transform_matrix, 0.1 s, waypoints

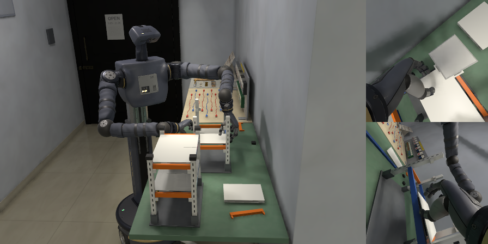R 491 91 180, 22 70 -68, -56 66 50, 40, tips 15 20 124, 24 74 125, 7 74 125, -10 40 66, -21 39 60. L 606 218 180, -24 -41 -88, -51 -72 47, 40, tips 15 -19 125, 24 -74 125, 6 -75 126, -10 -40 66, -22 -39 60. Base. Camera 1934 -786 903, -81 46 -36, 50 86 -4
right matrix: -0.800 -0.557 0.220 0.491 -0.270 0.663 0.698 0.091 -0.535 0.499 -0.681 0.180; gripper: 0.040; thumb: 0.015 0.020 0.124; index: 0.024 0.074 0.125; middle: 0.007 0.074 0.125; ring: -0.010 0.040 0.066; little: -0.021 0.039 0.060
left matrix: 0.827 -0.509 -0.240 0.606 -0.562 -0.721 -0.405 0.218 0.033 0.470 -0.882 0.180; gripper: 0.040; thumb: 0.015 -0.019 0.125; index: 0.024 -0.074 0.125; middle: 0.006 -0.075 0.126; ring: -0.010 -0.040 0.066; little: -0.022 -0.039 0.060
base: 0.000 0.000 0.000

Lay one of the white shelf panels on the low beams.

right matrix: -0.797 -0.562 0.222 0.491 -0.270 0.660 0.701 0.093 -0.540 0.499 -0.678 0.180; gripper: 0.039; thumb: 0.010 0.021 0.124
left matrix: 0.827 -0.509 -0.238 0.604 -0.561 -0.720 -0.409 0.215 0.037 0.472 -0.881 0.179; gripper: 0.026; thumb: 0.015 -0.019 0.124; index: 0.023 -0.070 0.125; middle: 0.006 -0.070 0.125; little: -0.021 -0.039 0.060
